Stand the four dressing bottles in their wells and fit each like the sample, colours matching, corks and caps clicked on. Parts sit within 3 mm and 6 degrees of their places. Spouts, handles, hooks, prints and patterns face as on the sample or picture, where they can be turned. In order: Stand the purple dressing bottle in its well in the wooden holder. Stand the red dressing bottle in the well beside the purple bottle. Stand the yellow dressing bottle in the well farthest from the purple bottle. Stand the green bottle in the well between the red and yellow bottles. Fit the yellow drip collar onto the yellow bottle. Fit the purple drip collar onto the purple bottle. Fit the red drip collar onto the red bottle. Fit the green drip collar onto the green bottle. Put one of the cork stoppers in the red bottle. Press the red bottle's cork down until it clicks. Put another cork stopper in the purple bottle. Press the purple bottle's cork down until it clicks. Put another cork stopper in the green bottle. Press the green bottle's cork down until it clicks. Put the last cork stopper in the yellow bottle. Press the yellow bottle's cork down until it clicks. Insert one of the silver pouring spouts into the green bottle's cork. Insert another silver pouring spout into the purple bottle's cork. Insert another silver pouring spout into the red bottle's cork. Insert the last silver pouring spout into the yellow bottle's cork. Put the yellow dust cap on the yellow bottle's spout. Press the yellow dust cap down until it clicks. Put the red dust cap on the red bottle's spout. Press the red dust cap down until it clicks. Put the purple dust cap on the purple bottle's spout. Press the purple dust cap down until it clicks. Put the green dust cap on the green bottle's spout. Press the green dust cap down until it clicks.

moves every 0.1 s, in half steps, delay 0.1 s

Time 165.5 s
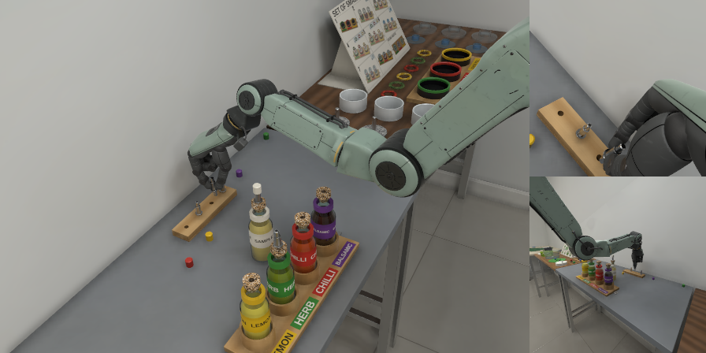C536 R457677493500600500404500528000t519542648i522568650m508552582r487549572e553631434

R565436457
R568440458m500501497r500501497
R570444456498498497500
R571444455
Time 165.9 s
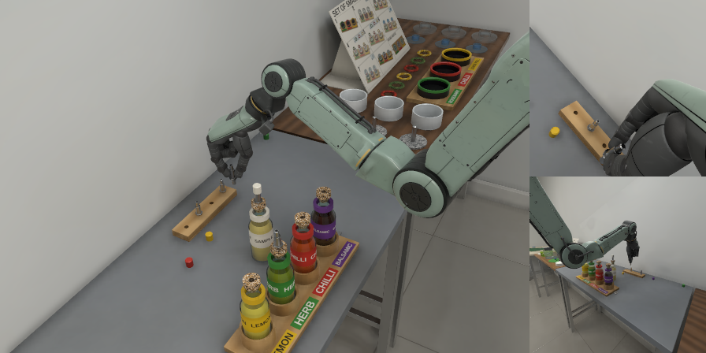C536 R471663484499600501404498527000t519542648i522568650m508552578r487550569e562637427

R573446454m500502499r500501499
R574450453
R574454453
R577458453
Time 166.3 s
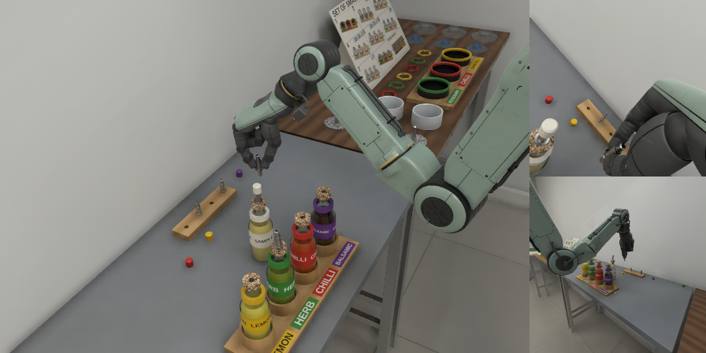C536 R487651474499600501404499527000t519542648i522568650m508554576r487551567e571641421

R579462452
R582468450
R582478453
R577496456
